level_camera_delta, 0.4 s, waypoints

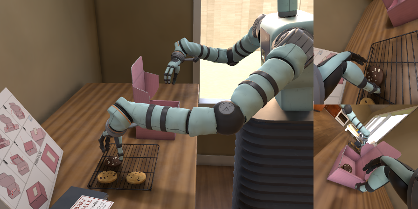R 50 433 1378, -19 93 -32, -47 -37 -80, 40, tips 13 13 105, 18 65 106, 3 66 105. L -161 524 909, 0 100 0, 66 0 -75, 76, tips 13 5 104, 18 -83 106, 3 -84 105. Base. Camera 1378, -1 37 93, 100 3 0

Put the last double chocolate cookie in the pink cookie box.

R500500501500500500501t499500500i500501500m500500500 L504523500500500500485t500491500i500507500m500508500 B500500500
